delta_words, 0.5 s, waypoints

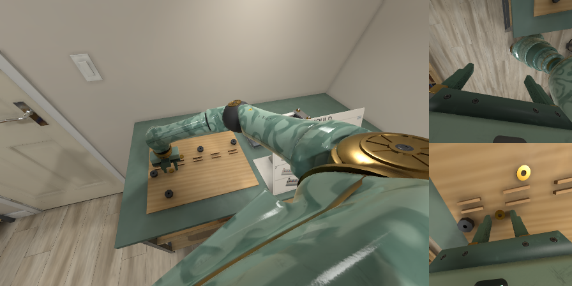R -202 575 348, -1 100 0, 96 1 27, 41. L -416 269 -9, 0 100 0, 99 0 -13, 110. Base. Head -37 49. Camera 1465, 0 75 66, 100 0 0

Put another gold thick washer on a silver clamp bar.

R down 9 tipaway 0 close 40 L right 0 B500500500 E500500
